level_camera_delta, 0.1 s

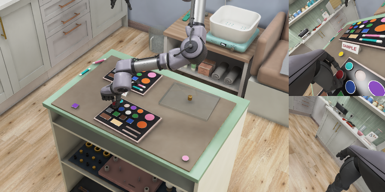R -140 1119 2164, 0 100 0, -97 0 23, 96, tips 15 -12 123, 26 105 124, 5 106 125, -16 106 122, -40 102 103. L -137 1173 1316, 0 100 0, 60 0 -80, 13, tips 14 -26 124, 22 -63 126, 5 -44 65, -12 -41 58, -27 -39 53. Base. Camera 1222, 0 65 76, 100 0 0

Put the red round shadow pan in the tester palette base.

R500500500 L500503500500500500487t501493498i500508498m500500500r500500500l500500500 B500500500
